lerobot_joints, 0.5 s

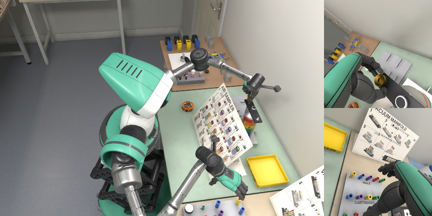R joints 88 60 -47 122 -109 101 -129, 475 -214 248, 0 0 -100, 100 0 0, 96, tips 15 -12 123, 21 106 124, 4 106 125, -13 107 122, -28 104 102. L joints 124 46 -103 84 73 -115 113, 560 343 225, 0 0 -100, -7 -100 0, 34, tips 15 -22 124, 24 -72 126, 6 -72 126, -9 -40 65, -21 -39 59. Torso joints 216. Base. Camera 336 -745 1188, -16 67 -72, 97 25 2
{"right_j1.pos": 87.6, "right_j2.pos": 60.1, "right_j3.pos": -46.8, "right_j4.pos": 121.8, "right_j5.pos": -109.4, "right_j6.pos": 100.5, "right_j7.pos": -128.8, "right_grip.pos": 100, "right_thumb_x.pos": 14.9, "right_thumb_y.pos": -12.0, "right_thumb_z.pos": 123.1, "right_index_x.pos": 21.1, "right_index_y.pos": 105.6, "right_index_z.pos": 124.2, "right_middle_x.pos": 4.0, "right_middle_y.pos": 106.3, "right_middle_z.pos": 125.3, "right_ring_x.pos": -12.5, "right_ring_y.pos": 106.7, "right_ring_z.pos": 121.6, "right_little_x.pos": -28.1, "right_little_y.pos": 104.4, "right_little_z.pos": 102.2, "left_j1.pos": 124.3, "left_j2.pos": 46.0, "left_j3.pos": -103.2, "left_j4.pos": 83.6, "left_j5.pos": 72.7, "left_j6.pos": -115.2, "left_j7.pos": 112.9, "left_grip.pos": 36, "left_thumb_x.pos": 14.7, "left_thumb_y.pos": -22.4, "left_thumb_z.pos": 124.4, "left_index_x.pos": 24.2, "left_index_y.pos": -71.7, "left_index_z.pos": 125.6, "left_middle_x.pos": 6.3, "left_middle_y.pos": -71.8, "left_middle_z.pos": 125.7, "left_ring_x.pos": -9.5, "left_ring_y.pos": -39.9, "left_ring_z.pos": 65.5, "left_little_x.pos": -21.1, "left_little_y.pos": -38.8, "left_little_z.pos": 59.4, "t1.pos": 215.6, "forward.pos": 0.0, "left.pos": 0.0, "turn_left.pos": 0.0}

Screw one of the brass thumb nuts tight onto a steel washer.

{"right_j1.pos": 87.6, "right_j2.pos": 60.1, "right_j3.pos": -46.8, "right_j4.pos": 121.8, "right_j5.pos": -109.4, "right_j6.pos": 100.5, "right_j7.pos": -128.8, "right_grip.pos": 100, "right_thumb_x.pos": 14.9, "right_thumb_y.pos": -12.0, "right_thumb_z.pos": 123.1, "right_index_x.pos": 21.1, "right_index_y.pos": 105.6, "right_index_z.pos": 124.3, "right_middle_x.pos": 3.9, "right_middle_y.pos": 106.3, "right_middle_z.pos": 125.3, "right_ring_x.pos": -12.6, "right_ring_y.pos": 106.7, "right_ring_z.pos": 121.6, "right_little_x.pos": -28.1, "right_little_y.pos": 104.3, "right_little_z.pos": 102.2, "left_j1.pos": 124.1, "left_j2.pos": 45.7, "left_j3.pos": -103.1, "left_j4.pos": 83.4, "left_j5.pos": 72.5, "left_j6.pos": -115.6, "left_j7.pos": 113.5, "left_grip.pos": 26, "left_thumb_x.pos": 14.7, "left_thumb_y.pos": -27.4, "left_thumb_z.pos": 124.4, "left_index_x.pos": 23.2, "left_index_y.pos": -65.7, "left_index_z.pos": 125.6, "left_middle_x.pos": 6.3, "left_middle_y.pos": -65.8, "left_middle_z.pos": 125.7, "left_ring_x.pos": -9.6, "left_ring_y.pos": -40.7, "left_ring_z.pos": 65.0, "left_little_x.pos": -20.8, "left_little_y.pos": -38.9, "left_little_z.pos": 59.5, "t1.pos": 215.6, "forward.pos": 0.0, "left.pos": 0.0, "turn_left.pos": 0.0}
